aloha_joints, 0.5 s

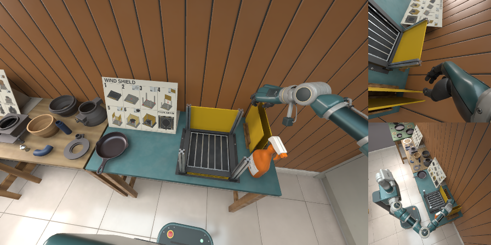R joints 65 58 -71 87 86 -41 -56, 655 -253 1071, 46 -18 -87, 37 93 1, 18, tips 15 31 125, 24 63 125, 7 63 125, -10 40 66, -21 39 60. Torso joints 847. Base. Camera 127 7 1560, 60 10 -79, 17 -99 0
[1.134, 1.009, -1.232, 1.511, 1.504, -0.721, -0.977, 0.19, 0.015, 0.031, 0.125, 0.024, 0.063, 0.125, 0.007, 0.063, 0.125, -0.010, 0.040, 0.066, -0.021, 0.039, 0.060, 0.847, 0.000, 0.000, 0.000]

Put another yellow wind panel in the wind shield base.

[1.091, 0.934, -1.076, 1.091, 1.974, -1.078, -1.850, 0.19, 0.015, 0.031, 0.125, 0.024, 0.063, 0.125, 0.007, 0.064, 0.125, -0.010, 0.041, 0.065, -0.022, 0.039, 0.060, 0.847, 0.000, 0.000, 0.000]
